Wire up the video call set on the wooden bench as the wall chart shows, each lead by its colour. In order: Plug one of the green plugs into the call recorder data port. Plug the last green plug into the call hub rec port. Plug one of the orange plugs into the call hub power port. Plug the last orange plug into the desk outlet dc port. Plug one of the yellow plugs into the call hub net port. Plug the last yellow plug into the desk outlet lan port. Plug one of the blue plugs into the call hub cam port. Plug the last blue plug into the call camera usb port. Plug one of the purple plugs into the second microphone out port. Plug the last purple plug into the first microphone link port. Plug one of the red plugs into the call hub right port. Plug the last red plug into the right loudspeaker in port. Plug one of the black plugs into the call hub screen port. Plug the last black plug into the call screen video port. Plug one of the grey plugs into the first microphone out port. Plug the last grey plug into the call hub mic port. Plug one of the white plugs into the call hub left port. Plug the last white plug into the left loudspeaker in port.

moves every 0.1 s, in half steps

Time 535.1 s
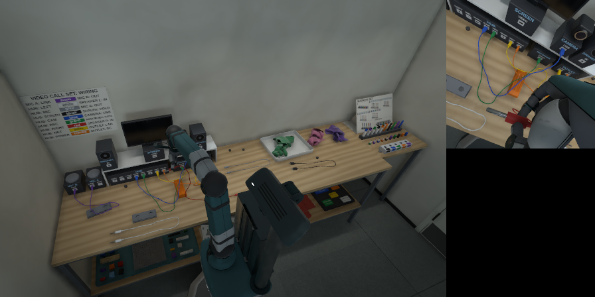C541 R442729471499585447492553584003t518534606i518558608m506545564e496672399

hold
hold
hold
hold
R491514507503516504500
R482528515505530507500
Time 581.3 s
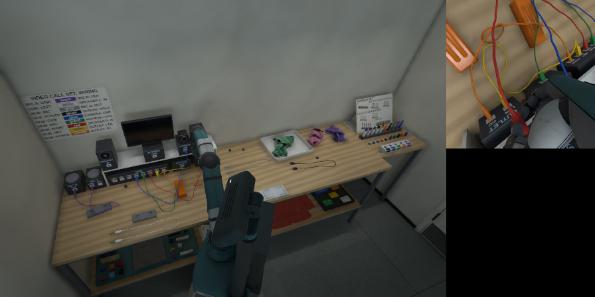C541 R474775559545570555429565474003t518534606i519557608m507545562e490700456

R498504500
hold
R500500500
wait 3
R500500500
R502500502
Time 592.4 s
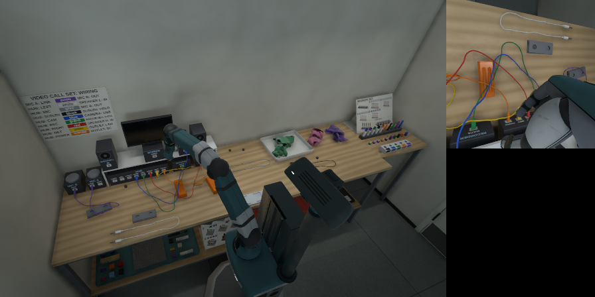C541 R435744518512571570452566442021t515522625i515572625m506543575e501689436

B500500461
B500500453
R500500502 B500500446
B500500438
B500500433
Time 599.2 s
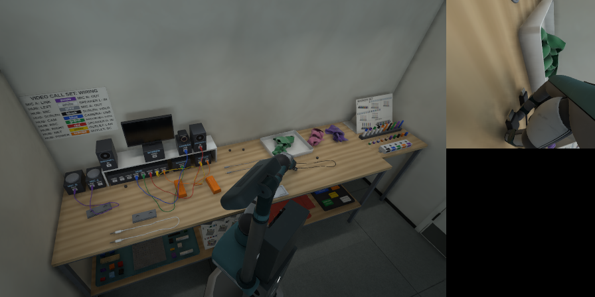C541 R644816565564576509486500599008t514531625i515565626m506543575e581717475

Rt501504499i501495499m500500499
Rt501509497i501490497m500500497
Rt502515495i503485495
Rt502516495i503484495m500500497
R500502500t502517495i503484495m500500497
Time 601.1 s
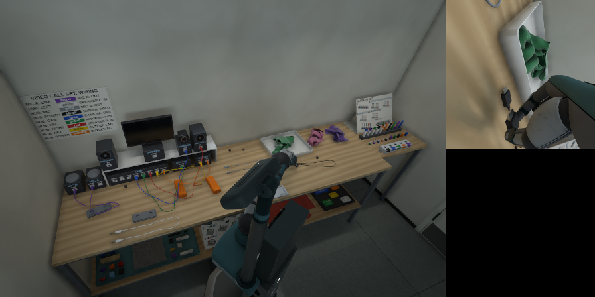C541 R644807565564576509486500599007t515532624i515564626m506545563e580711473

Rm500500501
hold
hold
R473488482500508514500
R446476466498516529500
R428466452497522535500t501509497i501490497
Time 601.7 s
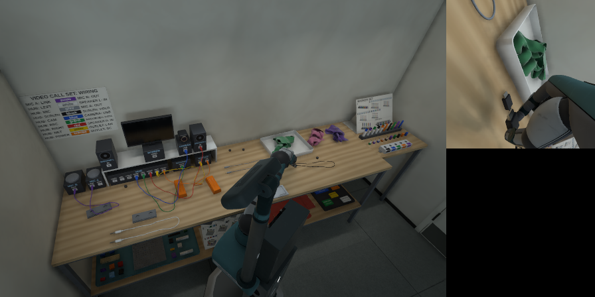C541 R640805563559580507489499599007t515532624i515564626m506545563e577706470

R419466448494524539500t501511497i501489497
R415466446492528542500t501513496i502487496m500500499
R415466446492530542500t501514496i502486496
R413468445490532540500t502516495i503484495
R413470445488532538500t502518494i503483494
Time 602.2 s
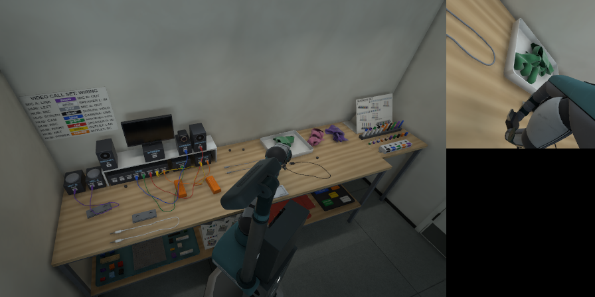C541 R618797548528596492513504599006t515533624i515563626m506545562e568691460

R413472445486536539500
R411474445484538539500
R413480448481540537500
R414484450479542534500
R416488452477544532500
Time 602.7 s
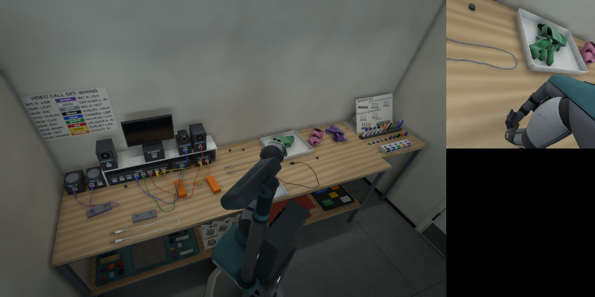C541 R592790532486596475543529586006t515533624i516563625m506545562e559683452

R418492452474546528500
R418494454473546524500
R418496454471546521500
R416496452468546517500
R416496452466546513500
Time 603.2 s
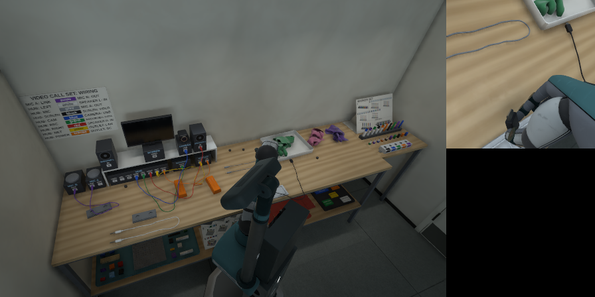C541 R569788519454582467564557552006t515533624i516563625m506545562e553680448

R419498458465544509500
R422498463464544503500
R429502470464544499500
R436502479463544494500
R444504492462544490500
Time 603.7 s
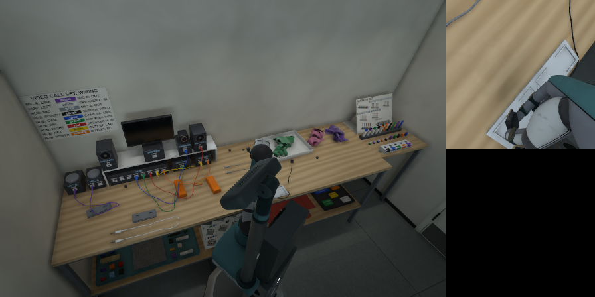C541 R549788510438571465574567504006t515533624i516563625m506545562e548680451

R452506501463542485500
R456508505465540481500
R458506506466538477500
R459506508468536475500
R463510510467534471500
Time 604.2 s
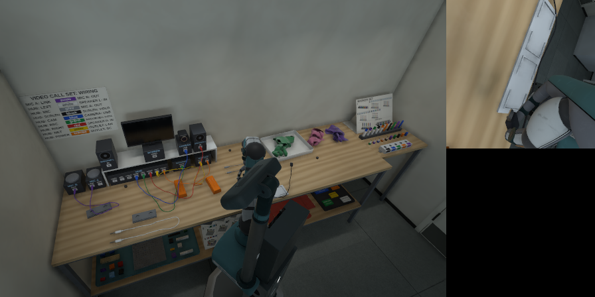C541 R536789511439572466578546457006t515533624i516563625m506545562e542688463

R482524513469534470500
R503540520474532474500
R524550523479528479500
R536554521481526485500
R541554520486522488500
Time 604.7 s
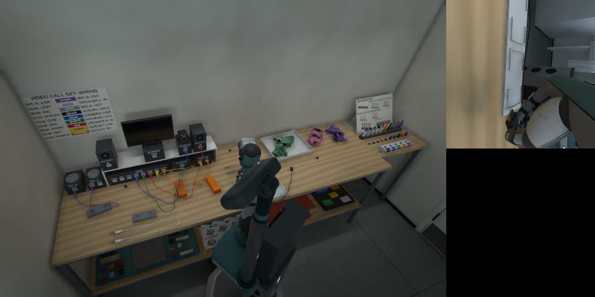C541 R536798515446576465570518431006t515533624i516563625m506545562e542703478

R540554520486520488500
R540552520486520488500
R538548521488518490500
R539536518493516493500
R537522517495512495500
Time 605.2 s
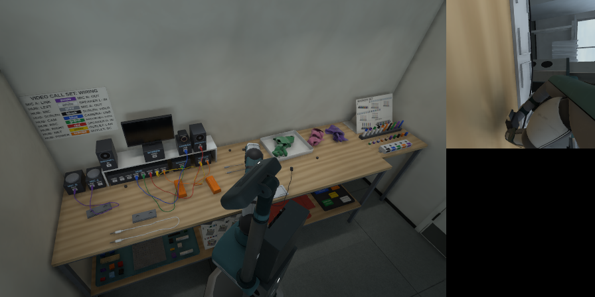C541 R548812521447577465556501417006t515533624i516563625m506545562e549719488

R537512515498510498500
R537508515500510500500t502512496i501488496
R539506514502510500500t502508498i501492498
R539506514500510500500
R539506514500508500500
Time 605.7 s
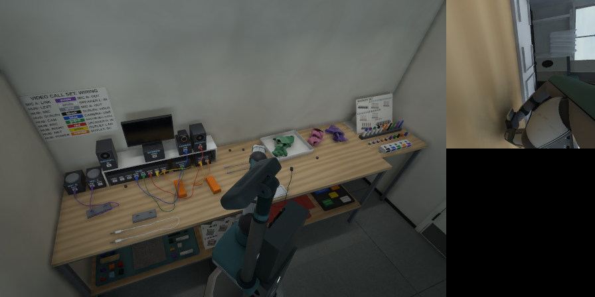C541 R558815525445578469548500412007t516532624i515563626m506545562e556727490

R537506515500508500500
R537506515500508500500
R534506513500508500500
R522504509
hold
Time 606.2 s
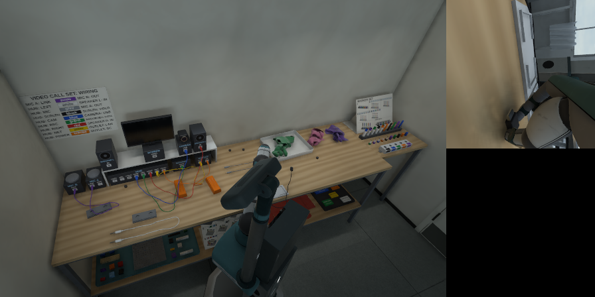C541 R567816529443577473543499410007t515532624i515563626m506545562e561734491

R500500500
hold
Rt501506498i501494498
Rt500502500i500498500
Rt500499500i500501500
Rt500497500i500503500
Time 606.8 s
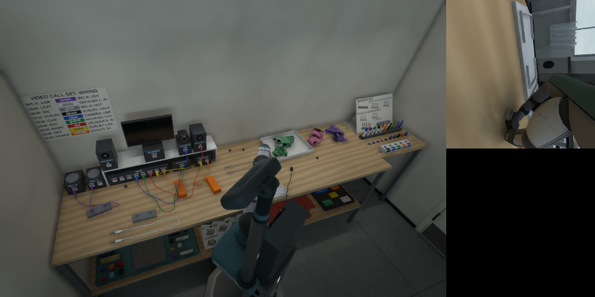C541 R567816529443577473542500409008t515531625i515565626m506545562e561734491

Rt500495500i500505500
Rt500489500i500509500m500499505
Rt500492500i500507500m500499506
Ri500503500m500500506
Rm500500506
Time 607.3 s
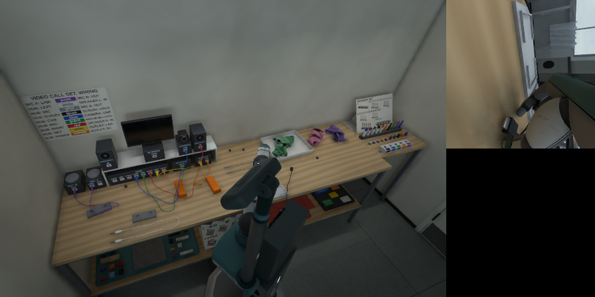C541 R567816529443578473542500409022t515522625i515573626m506544568e561734491

Rm500500506
hold
hold
hold
hold
R500496500
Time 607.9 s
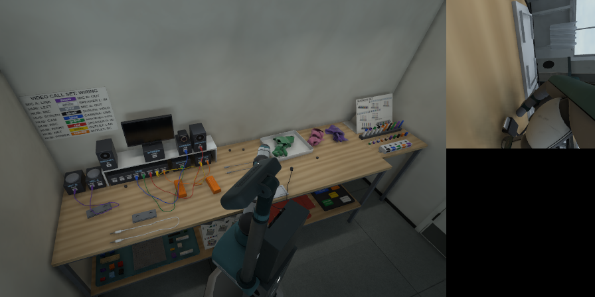C541 R567816529443578473542500409022t515521624i515573626m506544574e561734491

R500470500502500500500
R500444500504498501500i500499500
R500438500518486513500
R502450498532472525500
R502466498541462530500
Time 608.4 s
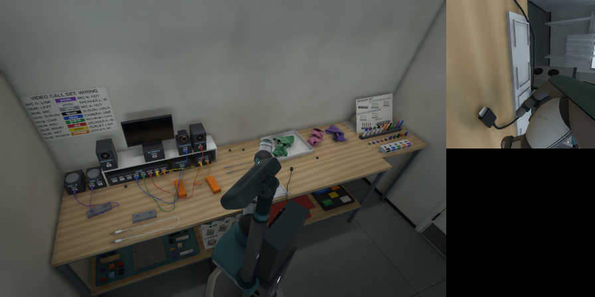C541 R567804529437574478553520418022t515521624i515572626m506544574e561720486

R502478500545458530500
R502484502545454528500
R502484502544450524500
R500484500543448520500
R498484500541446516500
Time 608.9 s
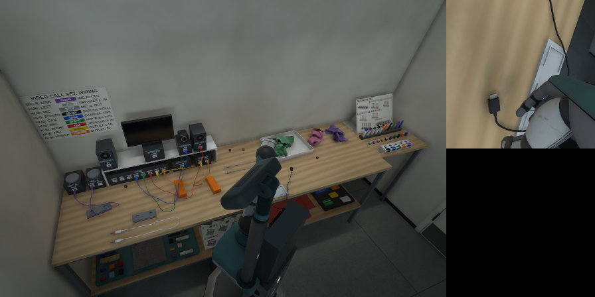C541 R567799529430568476571560463022t515521624i515572626m506544574e560703476

R496482503540446512500
R497482505538444508500
R496482503537442506500
R496482503537440502500
R496484503536440499500
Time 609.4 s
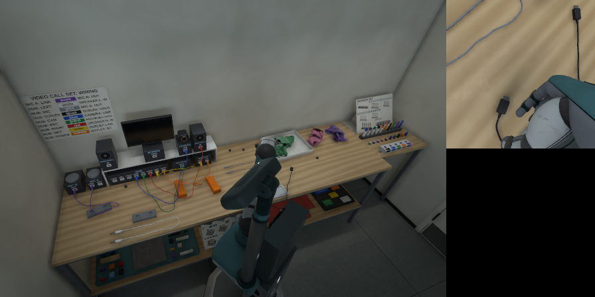C541 R567795530442574465570567525022t515521624i515572626m506544574e557692466

R494488501534440495500
R494494499531438493500
R494498499531438489500
R491502497532440485500
R491504495532440483500
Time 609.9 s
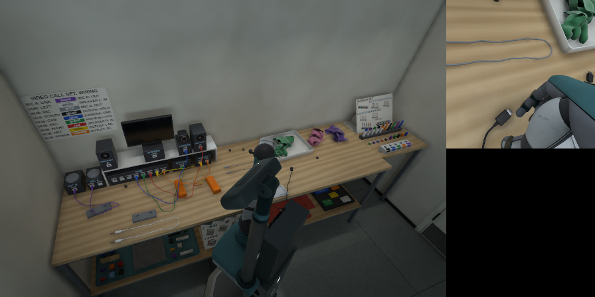C541 R566795529471589464546546576022t515521624i515572626m506544574e553684456

R491508495529440479500
R489510496527442478500
R489512494528442473500
R489510492528444471500
R488512490527444468500
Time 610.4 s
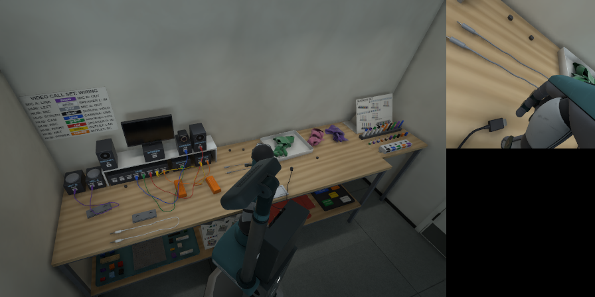C541 R565798528509598483505517598022t515521625i515572626m506544574e549679449

R491512491525450468500
R493508495515470479500
R496504499505488491500
hold
hold
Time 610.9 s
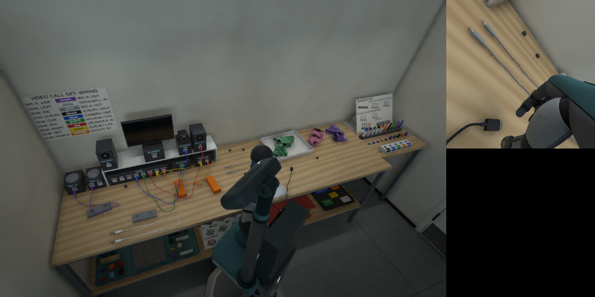C541 R565799528524597495487508599022t515521625i515572626m506544574e548678446

R495506497510480484500
R493512491521460468500
R492516487526454458500
R492516489528456455500
R493518491524460456500
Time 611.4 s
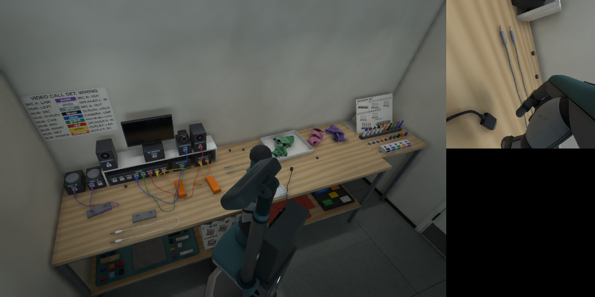C541 R564802527547585523458499591022t515521625i515572626m506544574e547679448

R493516491520468460500
R495510495513482476500
R500502498
R500500500
R500500500500500500500
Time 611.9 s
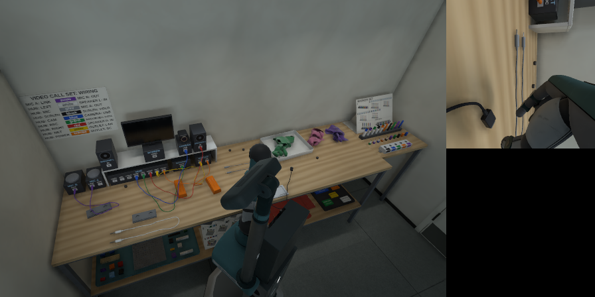C541 R563803526557572538445500583022t515521625i515572626m506544574e547681452

R500502502
R501516506507494493500
R501530508512490484500
R502538510513488480500
R502540510513490482500
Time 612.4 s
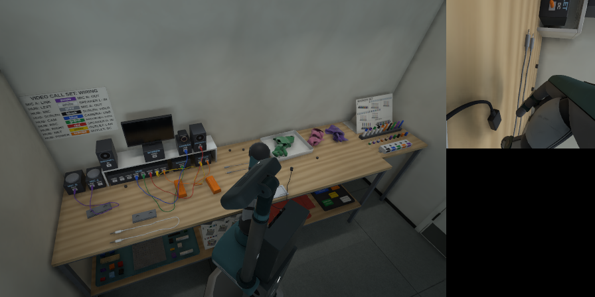C541 R564809528562562548439500579022t515521625i515572626m506544574e548686460

R501536506510492486500
R500530502505496493500
R500526500
R500524500502500500500
R500516500
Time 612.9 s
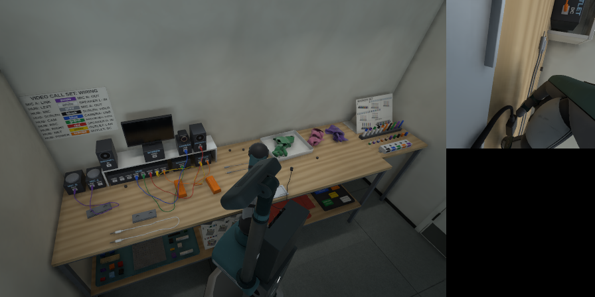C541 R564816529564558551437500578022t515521625i515572626m506544574e549695471

hold
Rt501501500
hold
Rt501506500i500493500
hold
Ri500493500
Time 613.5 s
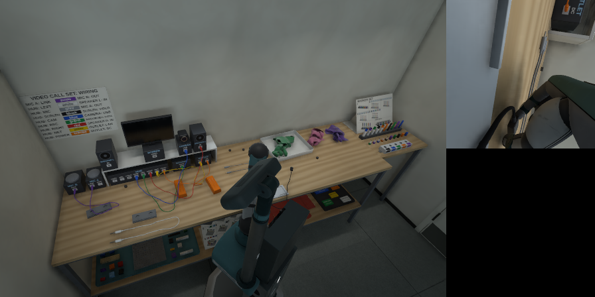C541 R564817529564557552437500578015t515526625i515567626m506544574e549696471

Rt500505500i500493500
Rt500505500i500493500
Rt501505500i501492500
Rt501501500i501496499
Rt501507498i502490497m500500499
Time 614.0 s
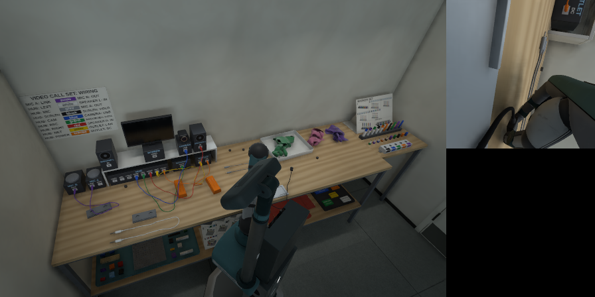C541 R564817529564557552437500578009t515528625i515561627m506544574e549696471

Rt501513496i502485494m500500497
Rt502517495i503483494
Rt501514496i502486495m500500497
Rt501509497i501491497m500500497
Rt501507498i501493498m500500497
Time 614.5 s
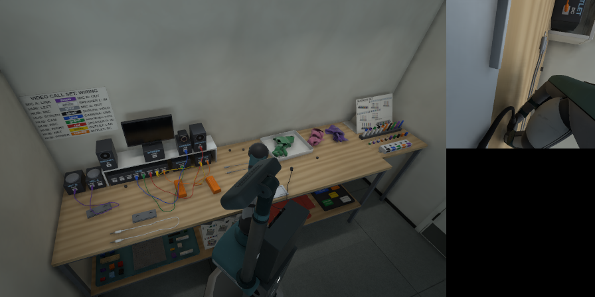C541 R564817529564557552437500578008t515529624i516560626m507544570e549696471

Rm500500497
Rt501508498m500500497
Rm500500497
hold
Rm500500497
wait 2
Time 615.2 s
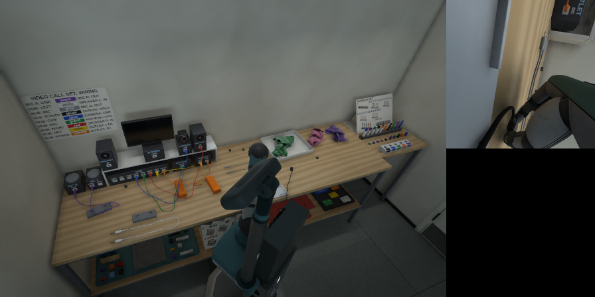C541 R564817529564557552437500578009t515528624i515560626m507544564e549696471

hold
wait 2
R500478502
R500458502
R500452498
R500458498
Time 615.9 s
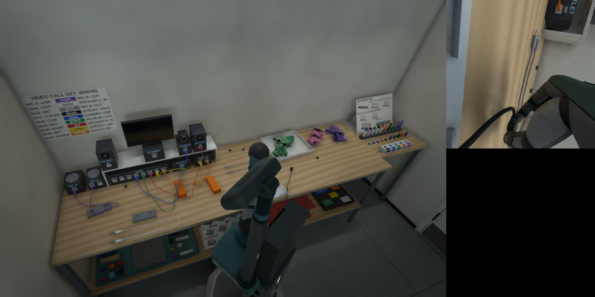C541 R564810529564557552437500578009t515529624i515560626m507544563e548690465

R500474500
hold
hold
hold
R483474507498496500500
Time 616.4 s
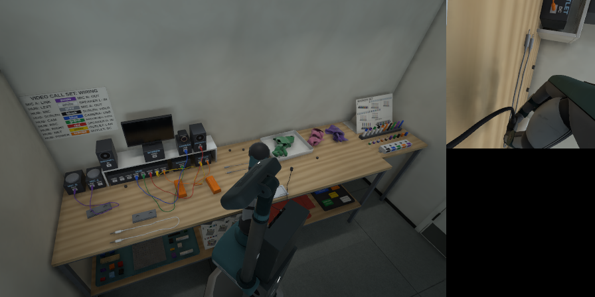C541 R564807529563558551437500578009t515529624i515560626m507544563e548687462

R466446515494492501500
R450424520492488501500t501510498i501491497m500501500
R441416521492486501500t501509498i501492497
R432416518492484501500i501491497
R425420513490484503500t501511497i502489496m500500499
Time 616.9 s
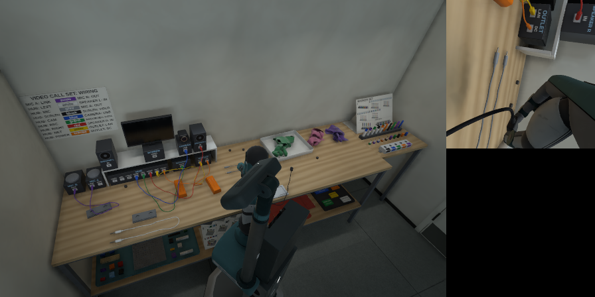C541 R549786534556562555428504569009t515529624i516560626m507545563e541676442

R416430505488482504500t501513497i502488496
R406440496486480502500t501515496i502486495
R401450489486478502500t502516495i503485495
R396458483484478502500t502518495i503483494
R393468478484478500500
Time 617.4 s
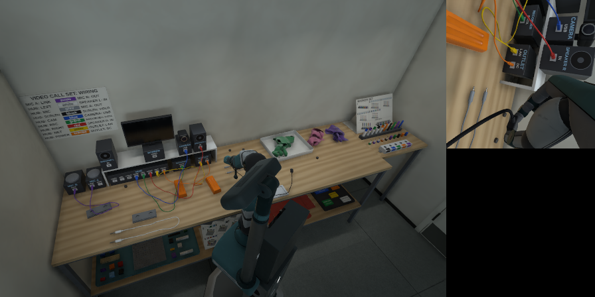C541 R524772532545570556416511554008t515529624i516560626m507545563e538671426

R393474474486476500500
R392476470488476500500
R391480464490476500500
R393482460492474501500
R392484456496474501500
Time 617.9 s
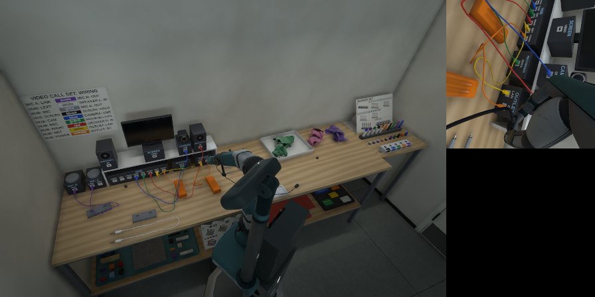C541 R498767523534574558407516533008t515530624i516560626m507545563e537670420

R394486453498474500500
R395490449500474502500
R397492445503474504500
R398492443503474506500
R400494440505474505500
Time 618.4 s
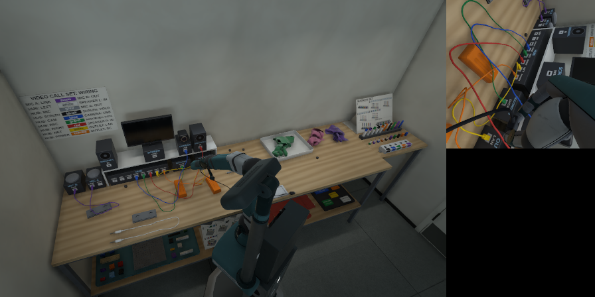C541 R472763510518573565402514511008t515530624i516560626m507545563e536670417

R400496440505474505500
R400498440505474507500
R398500443507474507500
R397504447507474507500
R395508449505476507500
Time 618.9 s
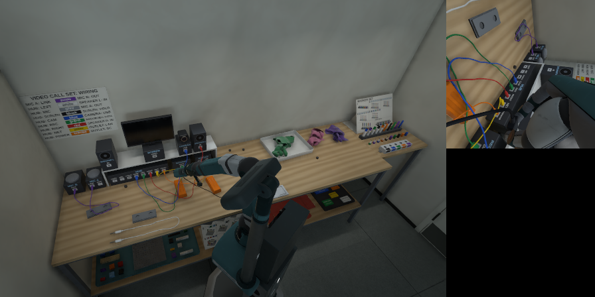C541 R446763497498570572401509488008t515529624i516560626m507545563e532671418

R394512453505476507500
R392516458507478507500
R391520462509478507500
R392524466509480507500
R392528470507482509500
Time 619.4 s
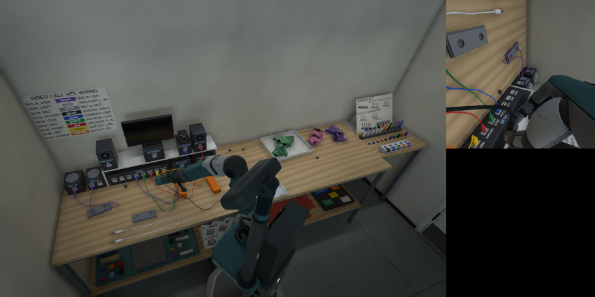C541 R418767488481565574405506470008t515529624i516560626m507545563e517674424

R393530476507484509500
R392536482509484509500
R395540490509486509500
R397546500507490509500
R400552509507492509500
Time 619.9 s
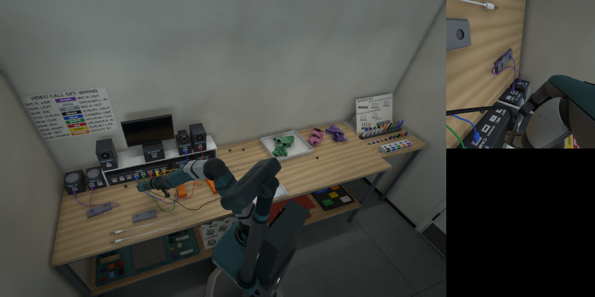C541 R390776486469558575408502460008t515529624i516560626m507545563e497685431

R406558520507494509500
R414562533507498509500
R424566546505502509500t503518494i502484494
R431568555506504511500
R436568560505504509500
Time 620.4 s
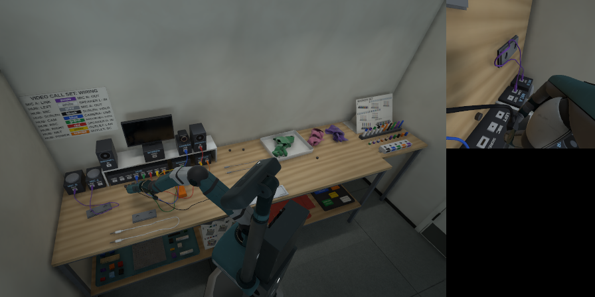C541 R371791496465552578408498460008t515530624i516560626m507545562e478705440

R439568564505504509500
R442566570503506508500
R448562573503506508500
R461548565503506506500
R476532552503504504500
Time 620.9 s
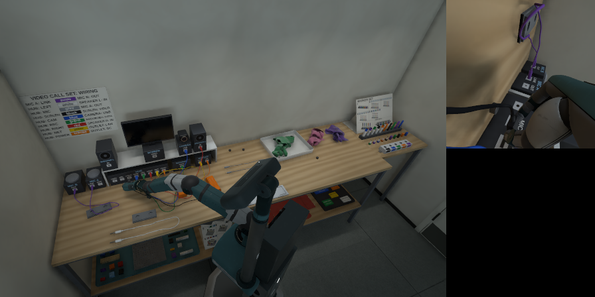C541 R357806513466548581407494464008t516530624i515560626m507545563e467732449

R488516530
R498508512
Rt502514496i503485495
Rt501509498i501491497
Rt501507498i501492498
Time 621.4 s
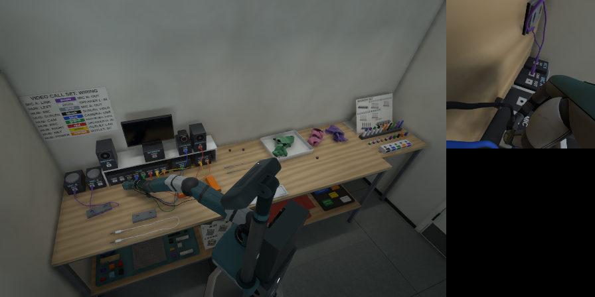C541 R355807517467547582406493465008t516529624i515560626m507545563e467737450

R500502500500500500500
R500502502498500498500
R499500504495502495500t500508498
R497500507493502491500
R497500507492502489500
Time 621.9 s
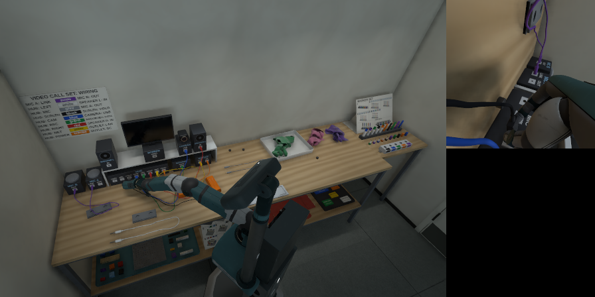C541 R355808518469551580406496466009t516529624i515561626m507545562e467738450

R497500507492502489500
R497500507493502491500
R497500507495502493500
R499500506
R499500506
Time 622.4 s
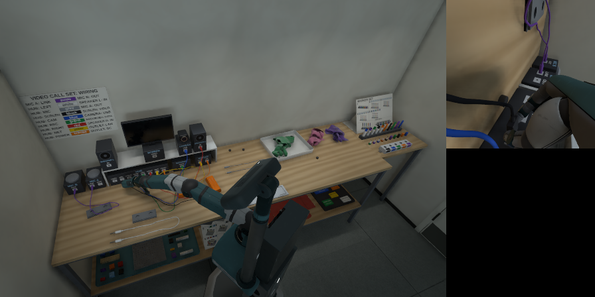C541 R354808519474557578405501467009t516529624i515561626m507545562e466741451

R497500507
R497500507
R499500506
R499498506
R499498506
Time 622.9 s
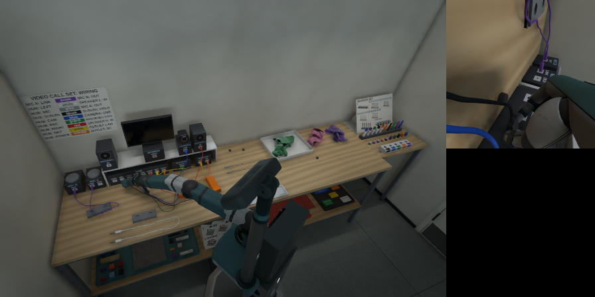C541 R354808521474557578405501468009t516529624i515560626m507545562e466744452

R499498506t500509498i501491497
Rt500511497i502489496
Rt500512497i502487496
R501500504498502500500t500514496i502486495
Rt500516496i502485495
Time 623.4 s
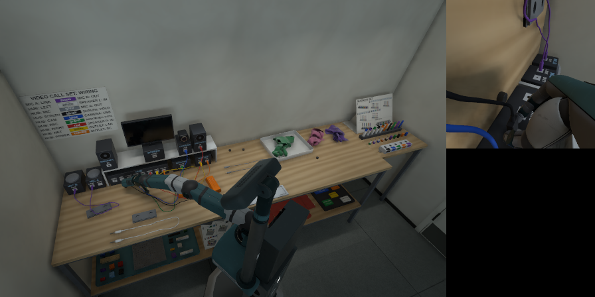C541 R354808521474558578405501468008t516529624i516560626m507545562e466744452

R501502504500500500500t501518495i503483494
R501502504
Rt502525490i505475489m500500501
R500500502t502532487i506469485
R500500500t502532486i506468484
